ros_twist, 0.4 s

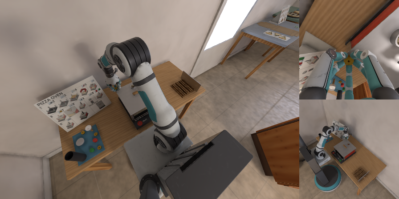R 629 96 190, 0 -1 -100, -99 12 0, 22, tips 0 -20 145, 18 -6 146, 11 14 145, -11 15 146, -18 -6 145. Base. Camera 3 150 844, 47 -30 -83, -53 -85 0

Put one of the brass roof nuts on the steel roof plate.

twist: {linear: {x: 0.001, y: 0.001, z: -0.022}, angular: {x: 0.00, y: 0.00, z: 0.00}}
gripper: {position: 0.007}
thumb: {thumb_x: 0.000, thumb_y: 0.000, thumb_z: 0.000}
index: {index_x: 0.000, index_y: 0.000, index_z: 0.000}
middle: {middle_x: -0.003, middle_y: 0.002, middle_z: -0.001}
ring: {ring_x: 0.000, ring_y: 0.000, ring_z: 0.000}
little: {little_x: 0.000, little_y: -0.004, little_z: 0.000}
cmd_vel: {linear: {x: 0.000, y: 0.000}, angular: {z: 0.000}}
